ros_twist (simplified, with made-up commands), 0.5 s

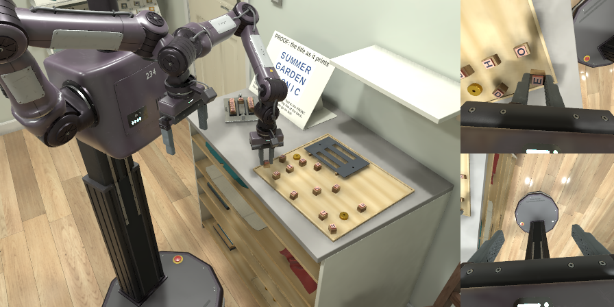R 306 -29 426, 0 0 -100, 0 -100 0, 110. L 279 378 61, 0 1 -100, -72 -70 -1, 23. Base. Camera 887 -610 1004, -48 62 -62, 81 59 -4

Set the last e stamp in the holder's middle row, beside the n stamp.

right_twist: {linear: {x: -0.001, y: 0.001, z: 0.000}, angular: {x: 0.00, y: 0.00, z: 0.00}}
right_gripper: {position: 0.110}
left_twist: {linear: {x: -0.162, y: 0.155, z: 0.053}, angular: {x: -0.01, y: -0.01, z: 1.45}}
left_gripper: {position: 0.015}
cmd_vel: {linear: {x: 0.000, y: 0.000}, angular: {z: 0.000}}
